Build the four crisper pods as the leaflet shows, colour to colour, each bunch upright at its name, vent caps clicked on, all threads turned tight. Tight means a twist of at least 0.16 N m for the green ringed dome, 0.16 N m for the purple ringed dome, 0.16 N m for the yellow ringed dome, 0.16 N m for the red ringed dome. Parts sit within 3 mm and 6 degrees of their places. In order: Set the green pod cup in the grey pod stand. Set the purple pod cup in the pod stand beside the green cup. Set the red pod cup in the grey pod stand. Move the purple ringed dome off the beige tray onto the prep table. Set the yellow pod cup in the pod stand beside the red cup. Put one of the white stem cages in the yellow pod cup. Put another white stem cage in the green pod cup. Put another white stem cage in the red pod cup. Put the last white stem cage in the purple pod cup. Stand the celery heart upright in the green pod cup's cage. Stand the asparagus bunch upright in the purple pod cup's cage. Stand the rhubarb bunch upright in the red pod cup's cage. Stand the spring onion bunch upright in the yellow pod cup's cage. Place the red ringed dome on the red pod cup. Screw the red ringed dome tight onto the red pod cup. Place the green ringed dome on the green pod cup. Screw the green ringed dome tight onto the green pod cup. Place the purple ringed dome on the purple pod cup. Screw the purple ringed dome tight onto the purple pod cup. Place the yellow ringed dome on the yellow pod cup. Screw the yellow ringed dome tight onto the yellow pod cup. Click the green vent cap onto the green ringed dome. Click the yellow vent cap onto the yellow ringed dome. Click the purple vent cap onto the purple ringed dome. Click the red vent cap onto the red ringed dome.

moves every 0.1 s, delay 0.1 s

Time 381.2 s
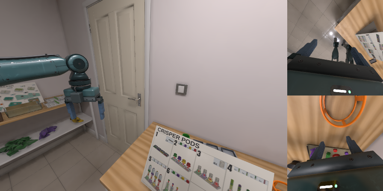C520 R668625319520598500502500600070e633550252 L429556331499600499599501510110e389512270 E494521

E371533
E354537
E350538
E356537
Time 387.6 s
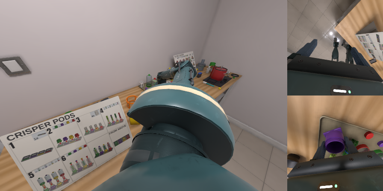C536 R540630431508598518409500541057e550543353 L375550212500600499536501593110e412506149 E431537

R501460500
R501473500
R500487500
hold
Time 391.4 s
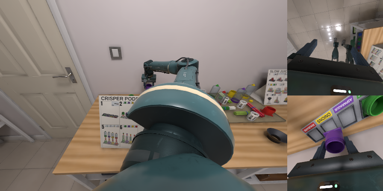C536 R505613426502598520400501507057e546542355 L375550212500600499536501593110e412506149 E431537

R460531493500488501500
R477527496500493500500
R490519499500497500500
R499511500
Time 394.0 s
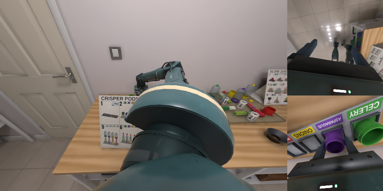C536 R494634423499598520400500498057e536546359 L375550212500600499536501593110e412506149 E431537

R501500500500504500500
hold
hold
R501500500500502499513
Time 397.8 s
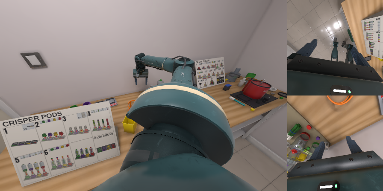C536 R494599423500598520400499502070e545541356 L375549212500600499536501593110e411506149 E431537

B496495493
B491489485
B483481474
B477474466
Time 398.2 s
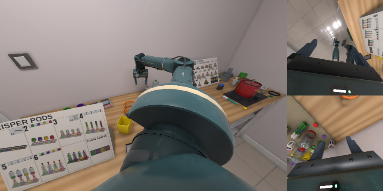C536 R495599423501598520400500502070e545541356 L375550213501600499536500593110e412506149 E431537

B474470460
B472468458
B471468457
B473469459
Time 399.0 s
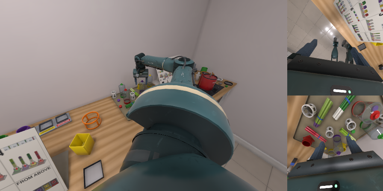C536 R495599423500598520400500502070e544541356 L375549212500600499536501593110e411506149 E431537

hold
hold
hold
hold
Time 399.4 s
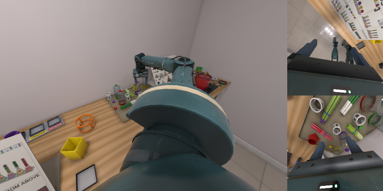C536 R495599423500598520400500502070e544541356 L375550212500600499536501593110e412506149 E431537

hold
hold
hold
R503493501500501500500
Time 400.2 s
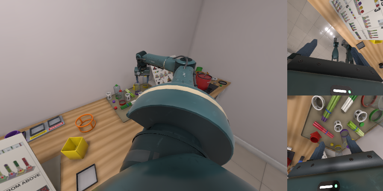C536 R504596428503597523401500511074e548540355 L375550212500600499536501593110e412506149 E431537

R550519522506514499500
R550526521505514499500
R546531520505512499500
R539538517504510499500
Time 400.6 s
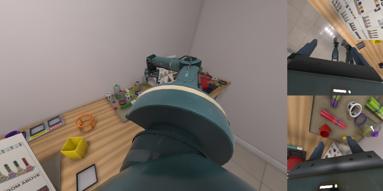C536 R526607437509595529405500531074e550540353 L375550212500600499536501593110e412506149 E431537

R531543513503508499500
R519539508502505499500
R509529504
R503517501501501500500
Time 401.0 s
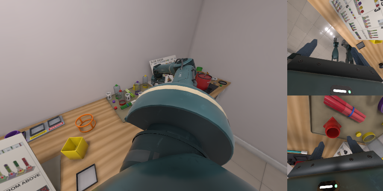C536 R534622441513594531408500538074e544543356 L375550212500600499536501593110e412506149 E431537

R501508500
hold
hold
hold
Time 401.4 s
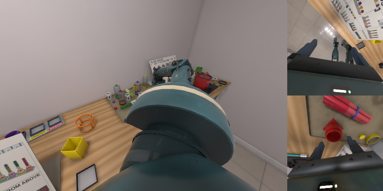C536 R535625441513594532408500539074e544543356 L375550212500600499536501593110e412506149 E431537

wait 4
R499500500
hold
hold
hold
R501511499
R502521499
R502525500500500499500
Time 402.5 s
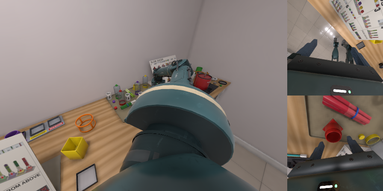C536 R535628441513594532408499539074e541544357 L375550212500600499536501593110e412506149 E431537

R501523501
R501514500
hold
R500500500
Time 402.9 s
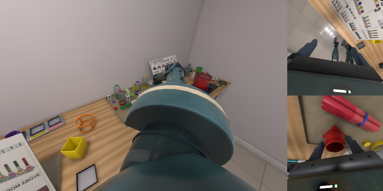C536 R535636441514594532408500539074e537547358 L375550212500600499536501593110e412506149 E431537

R500500500500500500488
hold
R500500500
hold
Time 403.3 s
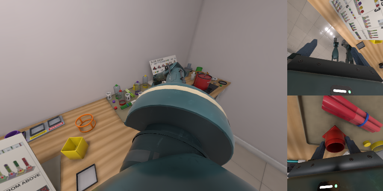C536 R535636441514594532408500539062e537547358 L375550212500600499536501593110e412506149 E431537

R499500500500500500490
hold
hold
hold
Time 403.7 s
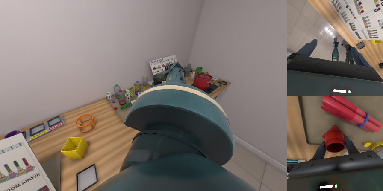C536 R535636441514594532408500539058e537547358 L375550212500600499536501593110e412506149 E431537

R500500500500500500493
R500500500500500500504
hold
R500499500
R500497500
R500490500
R500482499
R500468498
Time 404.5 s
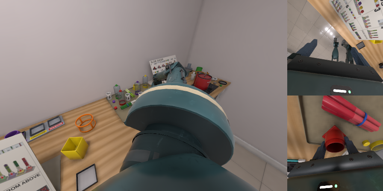C536 R535632440514594532408500539058e540545357 L375550212500600499536501593110e412506149 E431537

R499456496
R499449493e532488487
R498448490e529492486
R498448488e526494485
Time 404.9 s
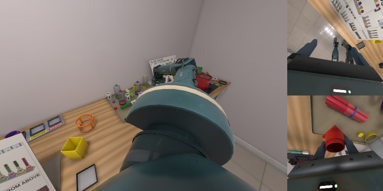C536 R535614438514594532408500539058e553540352 L375550212500600499536501593110e412506149 E431537

R498450486e521493487
R499460487
R499472489
R498488492
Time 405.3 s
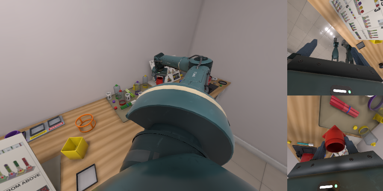C536 R534594433514594532408500539058e560537347 L375550213500600499536501593110e412506149 E431537

R499501496
R500505498
hold
hold
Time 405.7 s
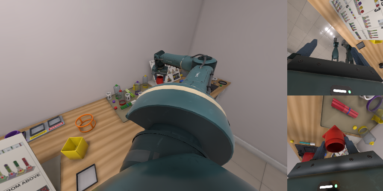C536 R534594431514594532408501539058e561537347 L375550212500600499536501593110e412506149 E431537

hold
B501501504
B502502517
B503504534
B505506550
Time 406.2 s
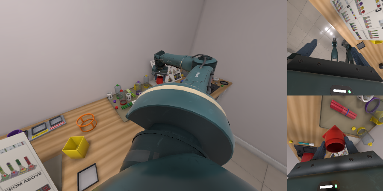C536 R534594431514594531408500539058e558537347 L375550212500600499536501593110e413506147 E431537

B506508560
B507509565
B507509563
B506507556
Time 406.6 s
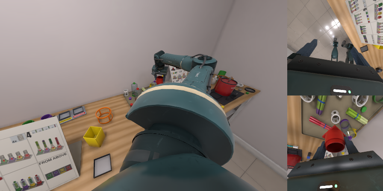C536 R534594431514594531408501539058e557537348 L375550212500600499536501593110e413506146 E431537

B504505544
B503503528
B501502513
B502501512
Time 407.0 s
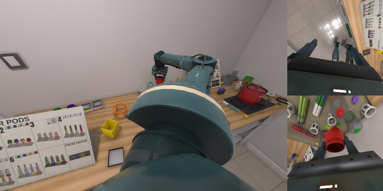C536 R534594431514594532408501539058e561537347 L375550212500600499536500593110e412506149 E431537

B504502525
B506504543
B508505557
R499499499500500500500 B510506564
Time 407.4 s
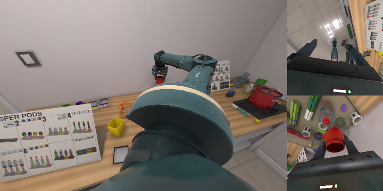C536 R534594431514594531408500539058e557537348 L375550212500600499536501593110e413506146 E431537

B510506565
B509505560
R500499500 B507504549
B505503534
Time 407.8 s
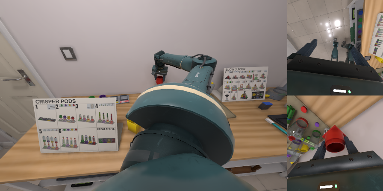C536 R534594431514594531408500539058e559537348 L375550212500600499536501593110e413506147 E431537

B502501516
hold
hold
hold
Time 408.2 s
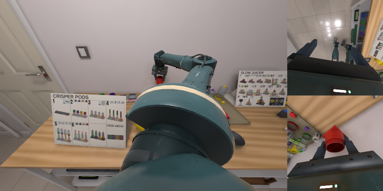C536 R534594431514594531408500539058e561537347 L375550212500600499536501593110e412506149 E431537

hold
R497492500
R491486500
R474489500
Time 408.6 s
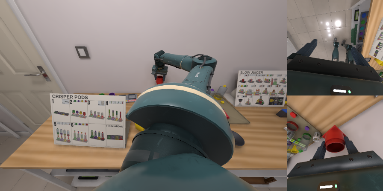C536 R533591431513594531408500539058e560537347 L375550212500600499536501593110e412506149 E431537

R457496500
R448506500500499500500
R446514500
R445520501
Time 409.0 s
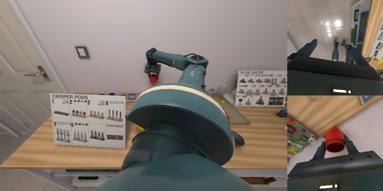C536 R512592431513594531408500538058e550539354 L375550212500600499536501593110e412506149 E431537

R446522501
R448525500501499500500
R449527500
R451531500
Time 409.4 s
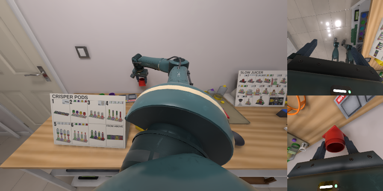C536 R489603431513594532407500538058e533544359 L375550212500600499536501593110e412506149 E431537

R454535500
R464539500500499500500e462515503
R474539500e469513500
R486529500
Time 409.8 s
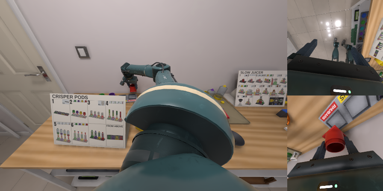C536 R474618431513594532407501537058e517551361 L375550212500600499536501593110e412506149 E431537

R495518500
R500509500
R500505500
R500503499
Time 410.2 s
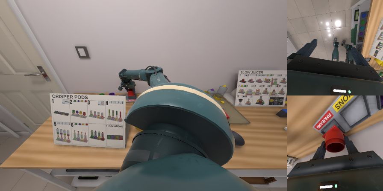C536 R472625431513594532407500537058e514553361 L375550212500600499536501593110e412506149 E431537

hold
hold
hold
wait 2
R500499501
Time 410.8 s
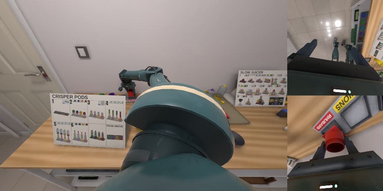C536 R472625431513594532407500537058e514553361 L375550212500600499536501593110e412506149 E431537

R501499501
hold
hold
R503505502500502500500
R505510505500503500500
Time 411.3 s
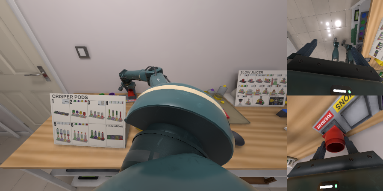C536 R472625431513594532407500537058e514554361 L375550212500600499536501593110e412506149 E431537

R503513504
R501513501
R500512500
R501511500
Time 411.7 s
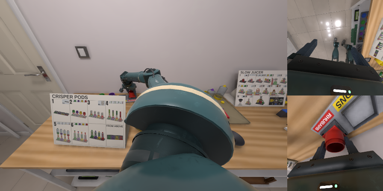C536 R473631433514594531408500539058e511556360 L375550212500600499536501593110e412506149 E431537

R500507500500502500500
R500502500500503500500
R500499500500504500500
R500499500501504500500
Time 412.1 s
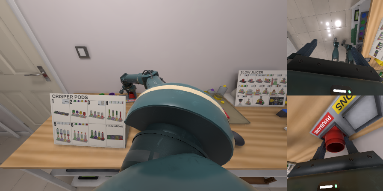C536 R473633432514594531409500542058e509557360 L375550212500600499536501593110e412506149 E431537

hold
R501500500500502500500
hold
hold
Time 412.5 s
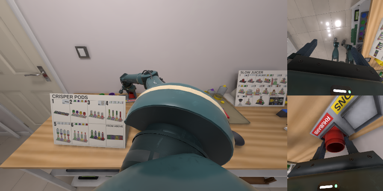C536 R473633432515594531410500544058e509557360 L375550212500600499536501593110e412506149 E431537

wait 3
R502500501
hold
hold
R502500501500501500512
hold
R500501500
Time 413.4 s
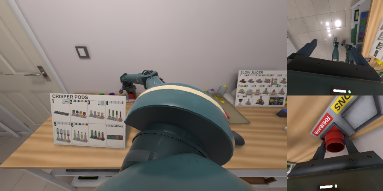C536 R474633433515594530410500544066e509557360 L375550212500600499536501593110e412506149 E431537

hold
R499495499
R500485500
R500470500
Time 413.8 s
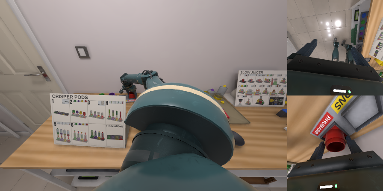C536 R473632432515594530411500545070e510556360 L375550212500600499536501593110e412506149 E431537

R499455500
R499445500
R500442500
R500450500
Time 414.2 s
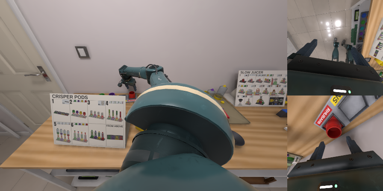C536 R473612432515594530411500545070e516548361 L375550212500600499536501593110e412506149 E431537

R500465500
R500480501
hold
R500499500
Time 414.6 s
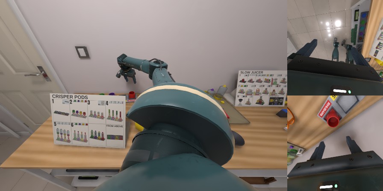C536 R473598433515594530411500545070e517545361 L375550212500600499536501593110e412506149 E431537

hold
hold
hold
R499500500
R498500500
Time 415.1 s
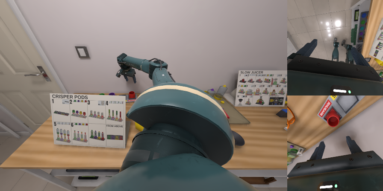C536 R473598433515594530411500545070e517545361 L375550212500600499536501593110e412506149 E431537

hold
hold
hold
B498499499
B491496497
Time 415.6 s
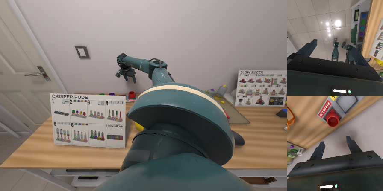C536 R473598433515594530411500545070e516545362 L375550212500600499536501593110e412506149 E431537

B481493495
R502500500501500500500 B471489492
B462486490
R501500500500500500500 B453483488
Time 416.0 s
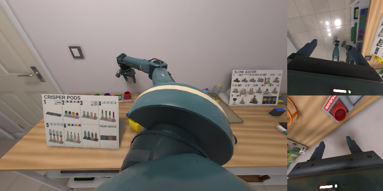C536 R473598433516594531411500545070e517545362 L375550212501600499536501593110e412506149 E431537

B447480486
B442478484
B439477483
B437477483
